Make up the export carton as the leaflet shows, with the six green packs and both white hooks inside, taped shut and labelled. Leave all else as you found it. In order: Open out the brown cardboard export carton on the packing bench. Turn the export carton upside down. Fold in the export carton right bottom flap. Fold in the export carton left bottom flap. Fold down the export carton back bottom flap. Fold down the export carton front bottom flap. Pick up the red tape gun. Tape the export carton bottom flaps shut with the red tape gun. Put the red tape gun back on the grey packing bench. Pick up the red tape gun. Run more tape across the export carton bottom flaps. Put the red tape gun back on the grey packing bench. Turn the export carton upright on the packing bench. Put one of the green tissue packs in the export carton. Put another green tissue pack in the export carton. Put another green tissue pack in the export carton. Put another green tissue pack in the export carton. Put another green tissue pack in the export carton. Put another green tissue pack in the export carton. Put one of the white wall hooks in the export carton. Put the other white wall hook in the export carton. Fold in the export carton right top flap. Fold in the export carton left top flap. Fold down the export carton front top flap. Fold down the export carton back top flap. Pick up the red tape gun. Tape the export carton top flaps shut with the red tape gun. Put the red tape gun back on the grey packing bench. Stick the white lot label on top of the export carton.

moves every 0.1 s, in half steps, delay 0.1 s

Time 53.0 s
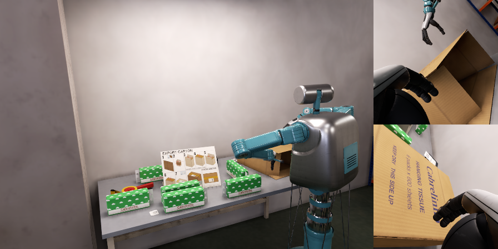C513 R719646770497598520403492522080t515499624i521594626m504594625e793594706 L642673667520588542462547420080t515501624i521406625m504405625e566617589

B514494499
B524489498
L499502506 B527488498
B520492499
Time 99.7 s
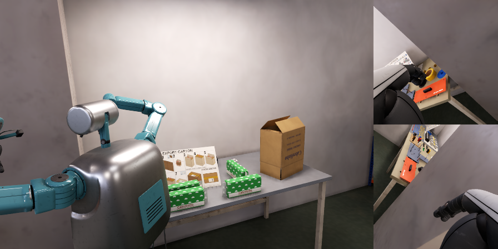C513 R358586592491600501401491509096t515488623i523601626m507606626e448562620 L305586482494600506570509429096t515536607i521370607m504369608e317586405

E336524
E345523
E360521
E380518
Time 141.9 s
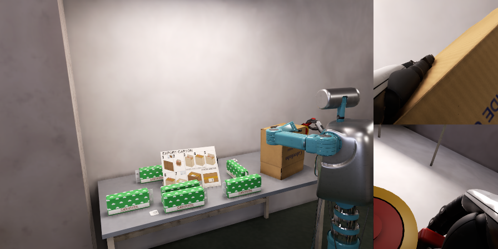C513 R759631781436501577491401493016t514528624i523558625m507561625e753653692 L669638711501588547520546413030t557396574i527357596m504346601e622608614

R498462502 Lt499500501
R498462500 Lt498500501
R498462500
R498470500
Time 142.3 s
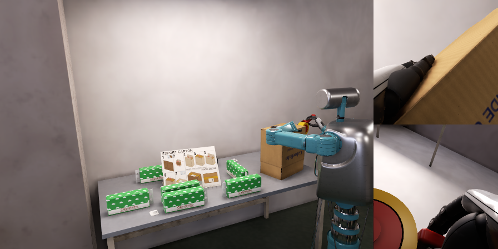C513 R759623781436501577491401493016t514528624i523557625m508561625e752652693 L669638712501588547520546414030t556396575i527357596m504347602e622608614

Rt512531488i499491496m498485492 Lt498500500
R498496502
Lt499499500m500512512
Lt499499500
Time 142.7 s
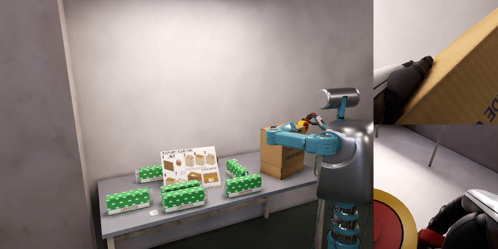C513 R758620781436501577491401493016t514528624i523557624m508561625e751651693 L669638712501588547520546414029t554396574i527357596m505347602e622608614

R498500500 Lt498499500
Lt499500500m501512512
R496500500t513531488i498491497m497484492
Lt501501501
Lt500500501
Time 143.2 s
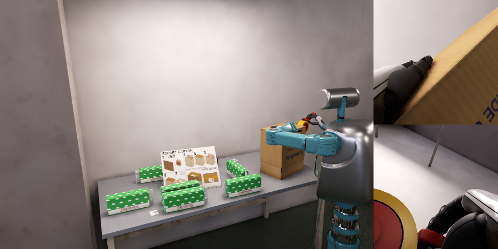C513 R758620781436501577491401493016t513528624i523557624m507561625e751651693 L669638712501588547520546414029t554395574i527357596m505346602e622608614

hold
R496500500 Lt501500500
hold
Lt502501500
hold
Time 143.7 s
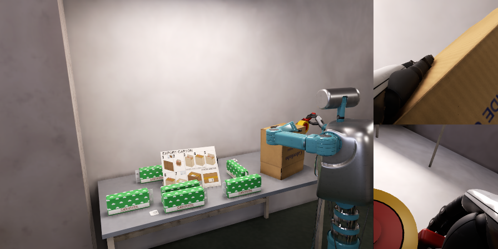C513 R758620780436501577491401493017t513527624i523557625m506561625e751651693 L669638712501588547520546414029t556396574i527357596m504346602e622608614

Lt500501501
Lm500513512
Rt515531488i499492497m500485493 Lt500500501
R494496499500500500500 Lt499500500
R494490499502500496500 Lt500500501m500512512
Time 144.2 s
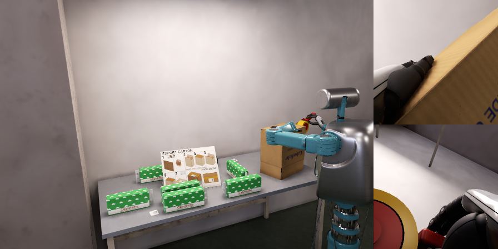C513 R758620780436501577491401493017t513527624i523557625m506561625e751651693 L669638712501588547520546414029t556396575i527357596m505347602e622608614

R492478497507498489500m498484492
R490468497512498479500
R487460494517500474500
R485454492519500472500 Lt499500500
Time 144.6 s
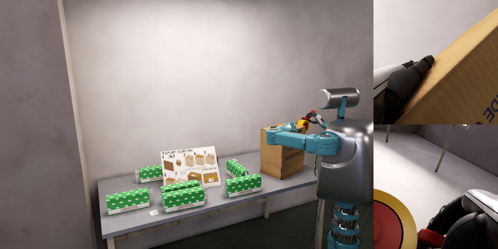C513 R757616780436502577481403487017t514527624i523557625m506561625e753650694 L669638712501588547520546414030t556396575i527357596m504347602e622608614

R481452488520500470500
R478452485520500470500
R474452485519500472500
R474452483521500472500 Lt500499500
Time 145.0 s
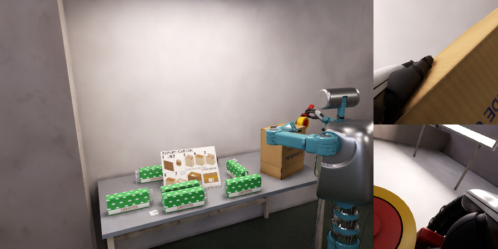C513 R754606777437505578459413472017t515527624i523557625m506561625e756646697 L669638712501588547520546414029t555396574i527357596m505347602e622608614

R474452483521498472500
R474452483520498470500 Lt501500500
R474454485520500470500 Lm500513512
R472454483521500472500 Lt501501500
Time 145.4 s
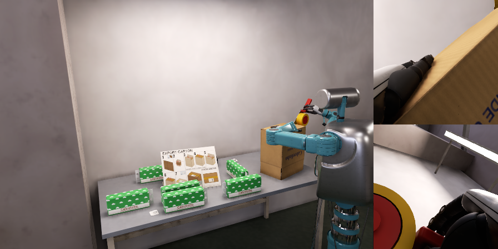C513 R748596774438507578441430459017t517527624i523558625m506560625e759642699 L669638712501588547520546414029t556396574i527357596m504346602e622608614

R470460482519500474500
R470464480519500474500t508531488m499486493e501480510 Lt499500501
R468470478519500474500 Lt499500501
R466474478517500476500 Lt500500501
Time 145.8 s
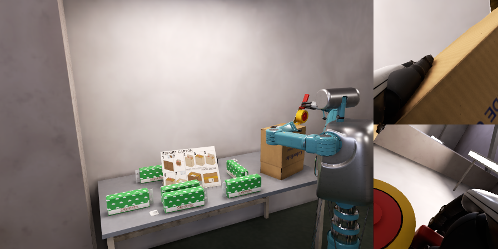C513 R742588769440508579428452450016t519528624i524559625m505560625e760637701 L669638712501588548520546414029t556396574i527357596m505347602e622608614

R464478478517498476500
R464478478517498476500t505530488i498489496
R464478478517500476500 Lt500501500m501512511
R464478478517500476500 Lt500500501
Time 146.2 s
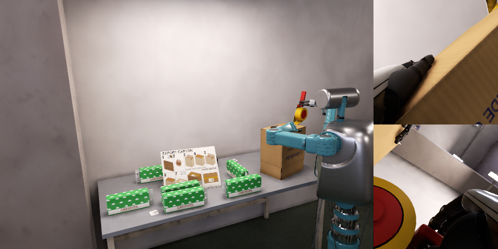C513 R735583764441509580421474445016t520528624i524559625m505560625e761635702 L669638712501588547520546414029t556396574i527357596m504347602e622608614

R464478478517498476500 Lt499500501
R466480478517498476500t503530488m501487493 Lm499512512
R467482476517500476500
R463486476517500478500 Lt499500500m500512512
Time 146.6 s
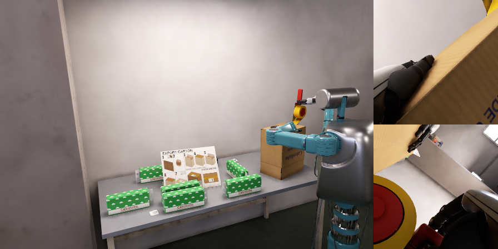C513 R728578759443509581418498443016t520529624i524560625m505560625e763631703 L669638712501588547520546414029t556396575i527357596m504347602e622608614

R461488475517500478500t501529489 Lt500501500
R461492475517498478500e514488502 Lt499500500
R463494476514498480500e518488500
R463496476514500480500t499529489 Lt502501501
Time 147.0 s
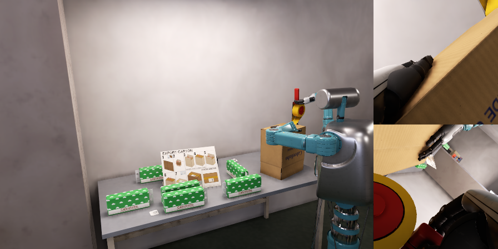C513 R720576754444508583420520444016t521529624i524560625m507560625e764628704 L669638712501588547520546414029t555396574i527357596m505347602e622608614

R463496476514500480500 Lt501501501
R462498478512500483500 Lt499500501
R466500478507498489500t498528489
R468502480
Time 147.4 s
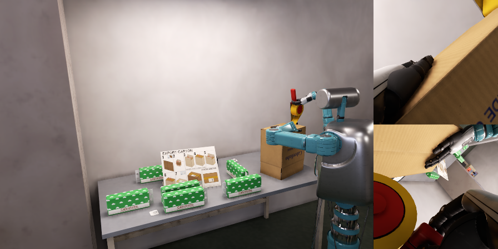C513 R712575748446508584424537447016t521529624i524560626m507560625e765626705 L669638712501588547520546414029t555396574i527357596m505347602e622608614

R472504483 Lt501500500m500512511
R472506485498500502500 Lt501500500
R474508485498500504500t499528489m499485493
R476508485495500506500 Lt500501500
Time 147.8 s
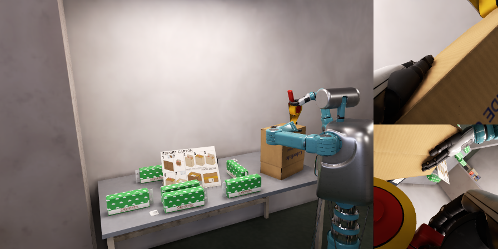C513 R706576744446508583425539447016t518529624i524560625m507561625e763626705 L669638711501588547520546414029t556396574i527357596m504347602e622608614

R478506485495500507500 Lt501501500
R478506485495500509500 Lt500500501m500512512
R477506487493500509500e478516497 Lt501501501
R477506487493500507500i498490496m497482491 Lt499500501
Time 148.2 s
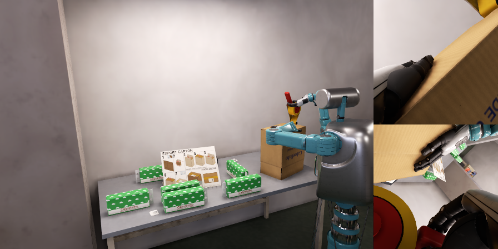C513 R701577741445508583423534446016t514530624i524559625m508563626e760629704 L669639712501588547520546414030t556396574i527357596m505347602e622608614

R472506483495498506500 Li500501501
R464504478498500504500 Lt499499500
R455502473 Li500501502
R446502466 Lt500500499
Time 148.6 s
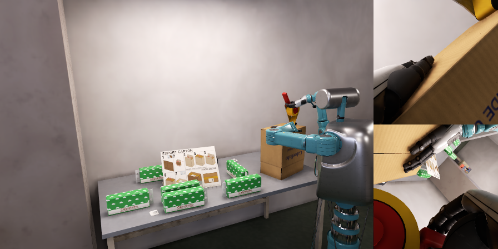C513 R695578736445508583422529445016t512530624i523559625m506563626e756631704 L669639711501588547520546414030t555396575i527357596m505346601e622609614

R440502461t507528490i499491497e460498499 Lt501500499
R440502461500498500500e456496499 Lt500500499i500500501m499513513
R450500466e464494500
R465500476500500500500e474494499 Li500499500
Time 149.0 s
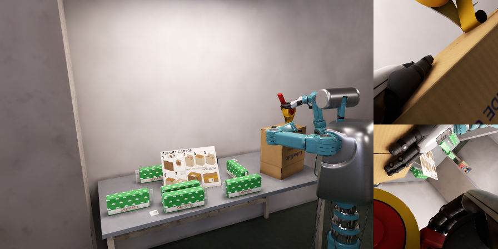C513 R683578728445509583422530445017t512529624i524558625m506563626e748630704 L669639711501588548520546414030t555396574i527356597m505346601e622609614

R479500488t508528489 Lt499499500i500502503
R490502497500500500500 Li499503504
R498502502 Lt499500500i500500499
Lt500501500
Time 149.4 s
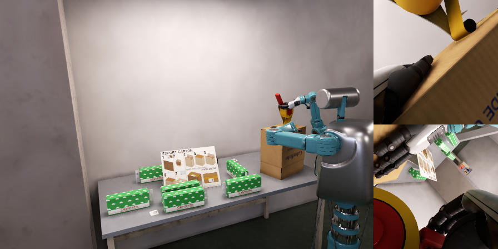C513 R678578724445509583422530445017t513529624i524558625m506563626e744629704 L669639711501588548520547414029t555395574i527357598m504346602e622609614

Lt501501500m499513513
Li500499498
Lt503501501m499513512
R500502504 Li500499497m499512511
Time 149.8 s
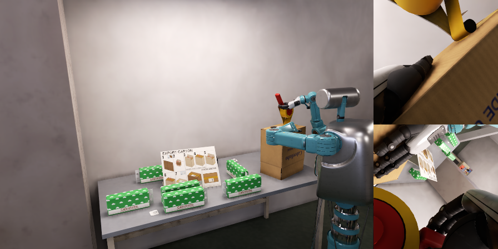C513 R678578724445509583422531445017t513529624i524558625m506563626e744629704 L669639711501588548520547414029t555396574i527357598m504347602e622609614

Lt501501500i500499497
Rt509528489m499481491 Lt498500500i500499497m500513512
Li501499497
Lt501500500i501499496
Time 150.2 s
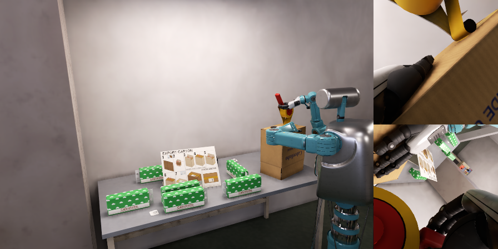C513 R678578725445509583422531445017t513529624i524559625m506563626e744629704 L669639711501588548520547414030t555397574i526357598m504347602e622609614

L502514498t502501500
R496502504 L505506494t501500500m499513512
R492498503 L510494487i500500501
R484494498 L521480474t498499500i500499501e498474500
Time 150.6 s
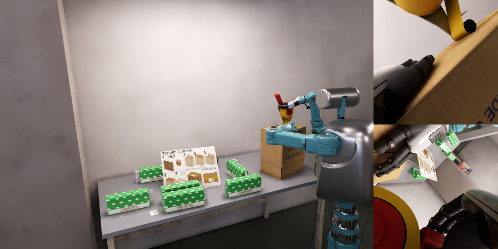C513 R677578725445509583422531445017t513529624i524559625m507563626e744629704 L669638711501588547520546413030t557397574i527356594m504348603e622608614

R477492491 L531470461494502499500t498499500i499501502m500512511
R470494484 L540474452496504500500t499499500m500507506
R462496478 L544484449498506500500m501501501
R457498471 L542500452498506500500m501492493
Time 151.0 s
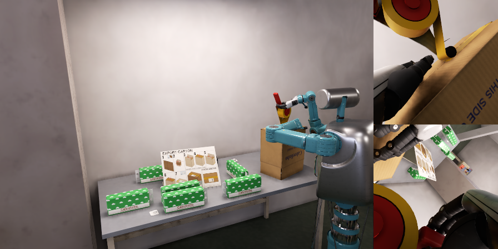C513 R672577723445509583422531445017t515529624i524559625m507563626e741627704 L677633702502589545518544412023t556396575i526357597m504359613e622604614

R455500469 L535514462t501500500m501489490e500502500
R455500469 L525528475498502500500m500491491e504510502
R455500469 L516538488500502500500m500495495e504518502
R451500468 L509534495t501500500
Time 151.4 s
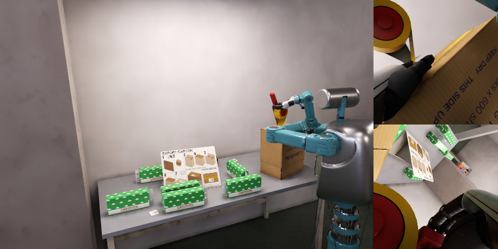C513 R663576716445509583422531446016t515529624i524559625m506562626e734625703 L683637695503589545516544411029t556396574i526357597m504348603e622605614

R446502466 L504526498t499500500
R442502461e452494482 L502518500t499500500i501500500
R442504461502500500500e450494480 Lt499500500i500503504
R446506464502500498500
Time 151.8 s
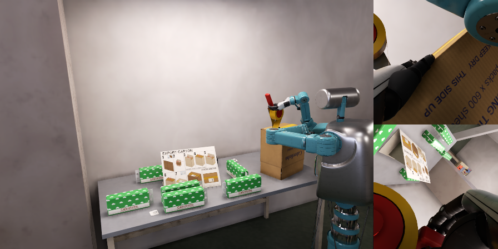C513 R651576708445509583422531446017t515529624i524559625m506562626e724623700 L684640695504588547516546412034t557397574i527354593m504342597e622608614

R454510466502498496500 Lt498499500m501505506
R459514471505498494500 Lt500499500i501503504m501506507
R461514475505500493500 Lt501500500i501503504m501507508
R463514476505500494500 L500510500i501504505m501508509
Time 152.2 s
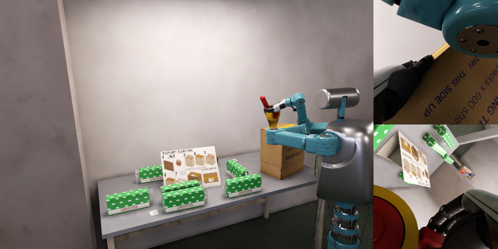C513 R641579701445508583424536447017t514529624i524559625m507563626e717621697 L684640695503588547516546413033t556396574i527354593m504343597e622608614

R465514476505500494500t509529489m499481490e483490492 Lt498500500i501505506
R470514480505500494500e494482499 Lt499500500i500505507
R472512483503500494500e494484499 Li500506507m500508509
R476512483502498496500e492488497 Li500505506m500508509
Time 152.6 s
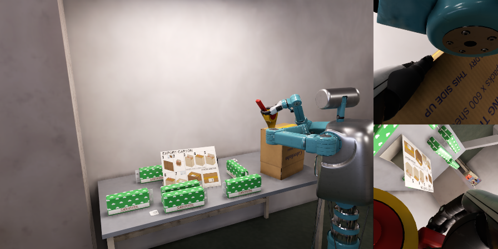C513 R634581696447508584426543449017t514529624i525558625m509563626e713618695 L684640695504588547516546413032t555396574i527355595m505344598e622608614

R478510485502498496500m496480489e492488497 Li500504505m500508509
R485508490e500488502 Li500505505m500508510
R491504495500500498500e500488502 Li500504505m500509510
R496504500e502494502 Li500504505m500511512
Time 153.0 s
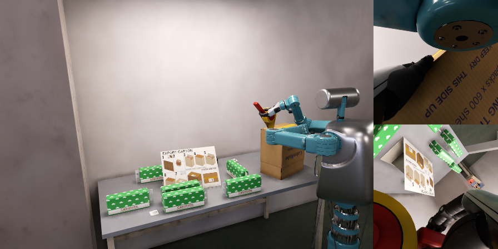C513 R630583693446508584427546449017t515529624i525558625m511563625e711614695 L684640695504588548516547413032t555396574i527355595m504344599e622608614

Rt510529488m494479489 Li500505506
Li500506506m500512512
Lm500512512
R500500502500500502500 Li500504504m500512512
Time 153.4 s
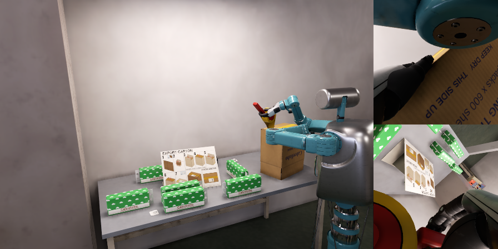C513 R629584692446508584428547449017t515529624i525558625m511562625e711613695 L684639695503588548516547413030t555396574i527356597m504345600e622608614

Li500505505e504532500
Lm500512512e506564499
Le512576497
Rt511530488i498492497m494478488 Le519576496
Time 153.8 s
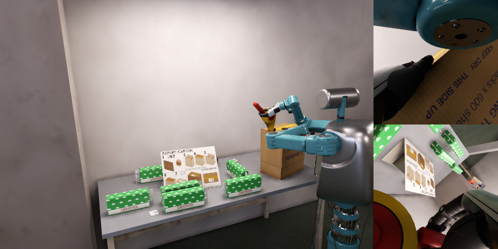C513 R629584692446508584428547450017t515529624i525558625m511562625e711613695 L684639695504588548516547413030t555396574i527357597m504346601e622614614

Li499505505m500512513e523574495
Rm497479489 Le529572493
Rm504486493 Le533566492
Rt492525490i497483494m503501501 Lm500513512
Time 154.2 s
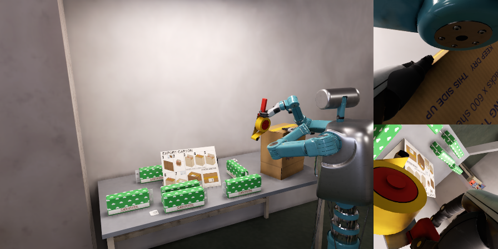C513 R629584692446508584428547449007t535534622i524566627m503548619e711614695 L684639695504587548516547413030t555396574i527357597m504346601e626630612

Rt484521493i497477492m502502502 Li499505505m500513512e512516499
Rt484520492m500496498
Rt484521492i497478492 Li499504504
Rt485522491i496480493m500493496
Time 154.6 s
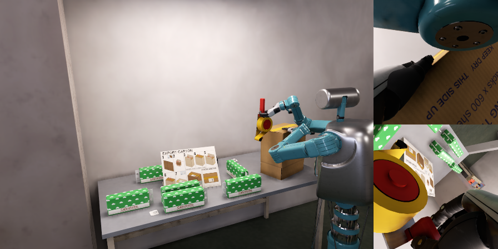C513 R629584693446508584427546449012t531533623i525565626m505555622e712614695 L684639695503587549515548413029t555396574i527358598m504347602e629635612

hold
Rt486524491i496482494e519472514
Rt485524491e537446526 Li500503504
Re543436527
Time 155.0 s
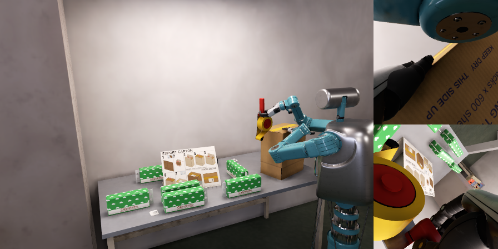C513 R629584692446508584427546449013t527532623i525564626m505556623e713612696 L684639695503587549515548413029t555396574i527358598m504347602e629635611

Rt485525490e542434521 Li499504505
Re541434515 Li499504504m500512512
Re537434508
Rt487526489i498484495m500490496e532442504 Li500503504
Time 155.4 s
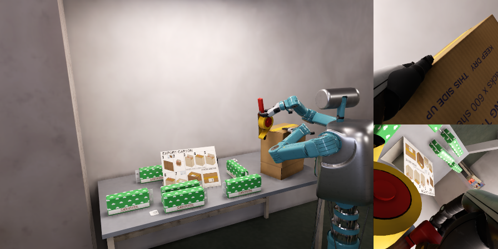C513 R629584692447507584427546450015t522531624i524563626m505558623e722598701 L684639695503587549515548413029t555396574i527357598m504346602e629635612

hold
Li500503503
Lm500513512
Rt490526489i496486495m500487494 Li500503504
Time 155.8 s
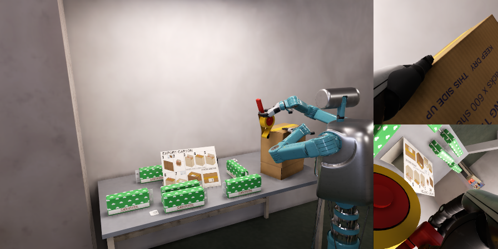C513 R629584692446508584427546449016t518530624i526562626m506560625e726591702 L684639695503587549515548413029t555396574i527357598m504346602e629635611

Li500502502
R498502500502500496500t490520492i497490496m500490496e500490498
R496504500505500493500t492515495i499492497m500492497 Li500502502
R493508495510500487500t493512496i499493498m500494498 Li500502501
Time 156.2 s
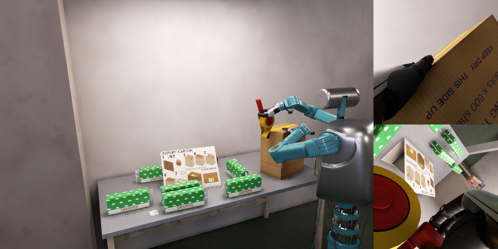C513 R629584692446508584428547450016t515530624i525562626m506560625e726590701 L684639695503587549515548413029t555396574i527357598m504347602e629635611

R487518492514500480500t495509497i499493498m500495498
R483522490517500472500t496508498i499493498m500496499
R481522490520500470500t496507498i499493498m500497499 Li499503503m500513513
R481524488522500468500t497507498m500498499 Li499502502
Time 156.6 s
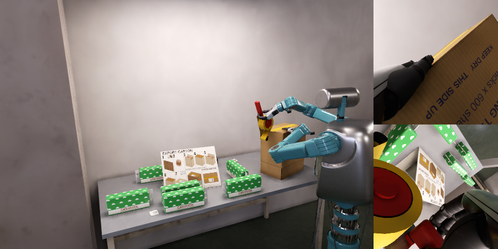C513 R626588691448507585436563456019t516528624i525565627m507560625e722587699 L684639695503587549515548413030t555396574i527357596m504346601e629635611

R483524488522502468500t497507498m500499500
R481526488522502468500t496506499i498492498
R481528490522500468500
R483530490522500468500m500499500 Lm501514514
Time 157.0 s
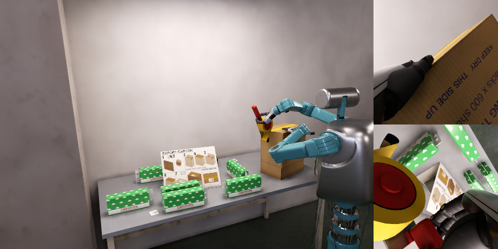C513 R622593688449504586453582468020t517528625i525566627m507560625e713583693 L684639695503587548515547413030t555396574i526357596m504346601e629635611

R485532490522500468500t496506498
R485534490520500468500m500500499 Li500502503
R485536490520500468500
R485536490522500468500m500501500 Li500502503
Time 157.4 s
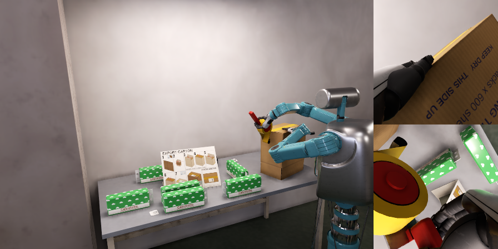C513 R619601686450503587473595482021t518527624i524567627m507560625e706582686 L684639695503587549515548413030t555396574i527357597m505346601e629635611

R485536490522500468500m500500501 Li500503503
R487534490520500470500t495505499m500498500
R489534493517500472500
R491530495515500478500 Li499503504m500514513
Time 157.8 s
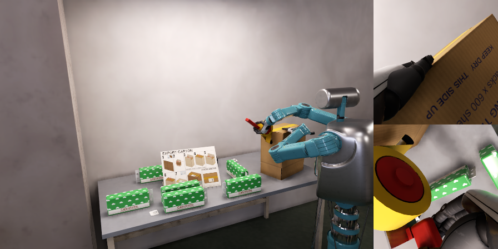C513 R615608683450500587494600497021t519527624i524567627m507560625e698583679 L684639695503587549515548413030t555396574i527357597m505346602e629635611

R492522497510500483500
R496512500507500489500 Li499502503
R500504500 Lm500514513
R502500500502500496500
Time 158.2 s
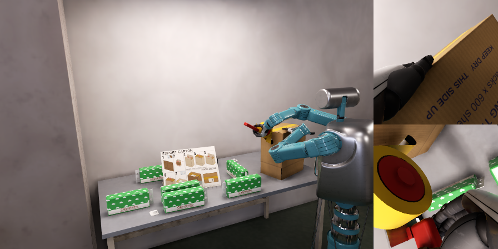C513 R614612683450499587504600504021t519527625i524567627m507559625e694584674 L684639695503587549515548413030t555396574i527357597m505346602e629635611

Li500503503
hold
R500500502 Li500502502m500515513
Rt494507499i499488497
R498500500t493512497i499485496m500497499
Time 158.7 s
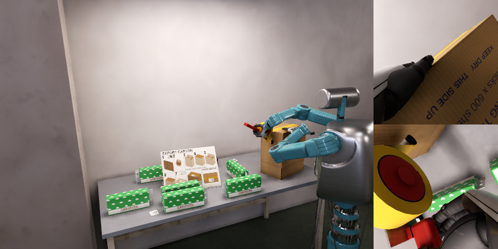C513 R614612683450499587505600504022t519527625i524567627m507559625e694584674 L684639695503587549515548413029t555396574i527357597m504347602e629635611

R494498497t493516495i498484495m499495498 Li500502502m500515514
R489498493i498485496
R485498490 Li500501501
R485496490
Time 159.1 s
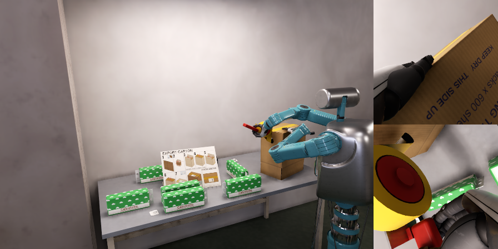C513 R612612681450499587505600504020t518528624i524567627m506559625e693585672 L684639695503587549515548413029t555396574i527357597m504347601e629635611

R483496490 Lm500515515
R483494490
R483492488
R487486492498500504500t493514496
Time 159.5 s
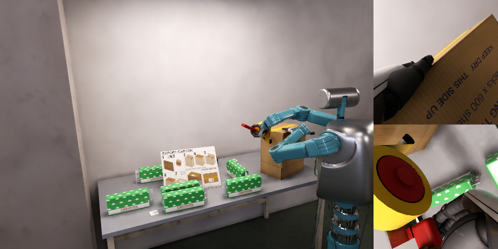C513 R609611679451499587505600504020t518528624i524568627m506559625e690585668 L684639695503587549515548413030t555396574i527357597m505346602e629635611

R493480495493500509500 Lm500514514
R498472500488500517500
R502466502483500524500 Lm499514513
R506464505481500528500 Li499501502
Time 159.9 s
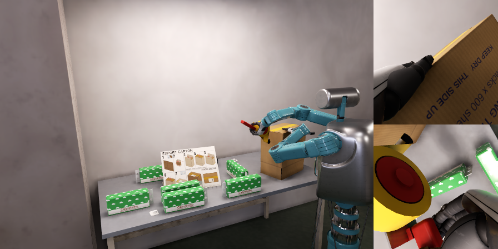C513 R607607678451500587494600496020t517528624i524567627m506559625e690584668 L684639695503587549515548413030t555396574i527357597m505346602e629635611

R506464505481500528500t492514495
R506464505481500528500 Li499501501m500515514
R506462505481498528500e527488529 Li500504504m500516514
R507462507481500528500t493514496i499484495e533480528 Li500505505
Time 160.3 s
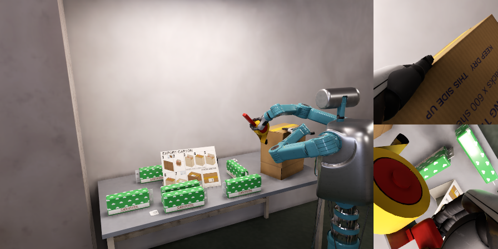C513 R608599678450503587473594481020t516528624i524567627m506559625e695582675 L684639695503587549515548413030t555396574i526357598m504346602e629635611

R507462505481500528500e531482526 Li500501500
R509458507481500528500e531490528 L498520502488500499500i500500498m500515513
R513454510480500530500e531496530 Li500499498
R517448514480500530500e535494530 Li500500498
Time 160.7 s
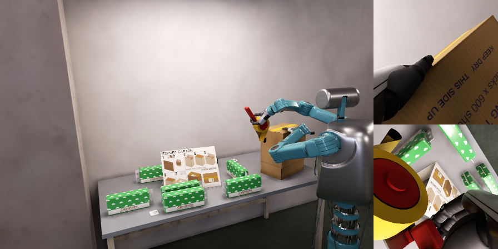C513 R610590679449505586453582467020t514528624i525565626m506559625e701579681 L684639695504587549515548414028t555396574i527358599m504348603e629635612

R520442516481500528500 Li500500497
R522438517481500528500 L500520500
R524440517480500530500t497515496
R524440519480500530500 Li500499497
